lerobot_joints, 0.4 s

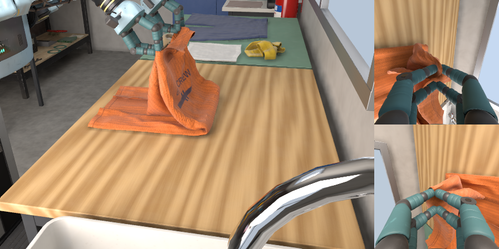R joints 115 33 -97 92 -108 73 63, 627 -114 1071, 69 0 -72, -72 0 -69, 0, tips 19 -10 129, 19 4 127, -19 5 127, -19 -5 127. L joints 119 31 -103 91 -105 70 64, 631 110 1071, 69 0 -72, 72 0 69, 0, tips 18 11 129, 19 -6 127, -19 -5 127, -19 5 127. Torso joints 604. Base. Camera 886 -979 1335, -18 86 -47, 98 20 -1
{"right_j1.pos": 114.7, "right_j2.pos": 32.8, "right_j3.pos": -97.0, "right_j4.pos": 92.5, "right_j5.pos": -107.6, "right_j6.pos": 73.5, "right_j7.pos": 62.9, "right_grip.pos": 0, "right_thumb_x.pos": 18.7, "right_thumb_y.pos": -10.1, "right_thumb_z.pos": 129.0, "right_index_x.pos": 18.6, "right_index_y.pos": 4.4, "right_index_z.pos": 126.8, "right_middle_x.pos": -18.6, "right_middle_y.pos": 4.6, "right_middle_z.pos": 127.2, "right_ring_x.pos": -18.6, "right_ring_y.pos": -5.0, "right_ring_z.pos": 127.3, "left_j1.pos": 118.8, "left_j2.pos": 30.9, "left_j3.pos": -102.5, "left_j4.pos": 91.2, "left_j5.pos": -104.6, "left_j6.pos": 70.5, "left_j7.pos": 64.2, "left_grip.pos": 0, "left_thumb_x.pos": 18.5, "left_thumb_y.pos": 10.6, "left_thumb_z.pos": 129.1, "left_index_x.pos": 18.6, "left_index_y.pos": -5.8, "left_index_z.pos": 127.4, "left_middle_x.pos": -18.6, "left_middle_y.pos": -4.9, "left_middle_z.pos": 127.2, "left_ring_x.pos": -18.6, "left_ring_y.pos": 4.8, "left_ring_z.pos": 127.3, "t1.pos": 603.9, "forward.pos": 0.0, "left.pos": 0.0, "turn_left.pos": 0.0}

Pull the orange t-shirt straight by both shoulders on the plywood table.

{"right_j1.pos": 114.9, "right_j2.pos": 26.2, "right_j3.pos": -95.0, "right_j4.pos": 77.4, "right_j5.pos": -104.5, "right_j6.pos": 73.4, "right_j7.pos": 54.2, "right_grip.pos": 0, "right_thumb_x.pos": 18.7, "right_thumb_y.pos": 11.7, "right_thumb_z.pos": 116.8, "right_index_x.pos": 18.6, "right_index_y.pos": -22.2, "right_index_z.pos": 107.9, "right_middle_x.pos": -18.6, "right_middle_y.pos": -22.3, "right_middle_z.pos": 107.2, "right_ring_x.pos": -18.6, "right_ring_y.pos": 22.5, "right_ring_z.pos": 107.4, "left_j1.pos": 118.1, "left_j2.pos": 24.9, "left_j3.pos": -100.2, "left_j4.pos": 76.3, "left_j5.pos": -100.8, "left_j6.pos": 70.3, "left_j7.pos": 54.9, "left_grip.pos": 0, "left_thumb_x.pos": 18.3, "left_thumb_y.pos": -11.5, "left_thumb_z.pos": 116.9, "left_index_x.pos": 18.6, "left_index_y.pos": 22.6, "left_index_z.pos": 107.5, "left_middle_x.pos": -18.6, "left_middle_y.pos": 22.1, "left_middle_z.pos": 108.1, "left_ring_x.pos": -18.6, "left_ring_y.pos": -21.7, "left_ring_z.pos": 108.1, "t1.pos": 603.9, "forward.pos": 0.1, "left.pos": 0.0, "turn_left.pos": 0.0}
